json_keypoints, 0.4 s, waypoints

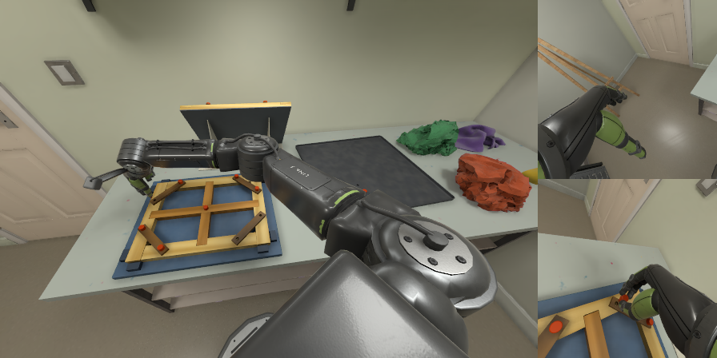R 650 27 90, 0 0 -100, 97 26 0, 7, tips 15 35 124, 24 57 125, 6 58 124, -10 43 56, -22 41 51. L 299 450 421, 0 -1 -100, -82 -57 0, 96, tips 15 12 123, 21 -106 124, 4 -106 125, -13 -107 122, -28 -104 102. Base. Head -38 45. Camera 86 -48 550, 55 -44 -71, -62 -78 0
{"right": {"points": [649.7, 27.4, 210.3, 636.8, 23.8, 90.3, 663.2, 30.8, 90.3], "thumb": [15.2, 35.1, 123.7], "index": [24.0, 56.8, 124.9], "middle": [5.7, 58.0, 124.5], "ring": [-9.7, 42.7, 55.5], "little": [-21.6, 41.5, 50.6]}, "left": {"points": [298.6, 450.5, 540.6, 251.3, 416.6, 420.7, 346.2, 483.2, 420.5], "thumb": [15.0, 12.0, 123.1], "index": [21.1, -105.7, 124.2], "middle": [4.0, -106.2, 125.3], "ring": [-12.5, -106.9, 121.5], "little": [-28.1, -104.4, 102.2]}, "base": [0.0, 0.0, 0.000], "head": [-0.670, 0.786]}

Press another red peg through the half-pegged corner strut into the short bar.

{"right": {"points": [648.1, 25.6, 208.3, 638.8, 23.1, 88.3, 658.1, 28.2, 88.3], "thumb": [15.3, 49.8, 118.2], "index": [22.4, 49.3, 122.3], "middle": [5.7, 50.2, 120.8], "ring": [-9.9, 42.2, 55.9], "little": [-21.3, 41.5, 50.7]}, "left": {"points": [298.3, 450.4, 540.6, 251.1, 416.6, 420.6, 346.1, 483.3, 420.6]}, "base": [-0.1, -0.1, 0.000]}
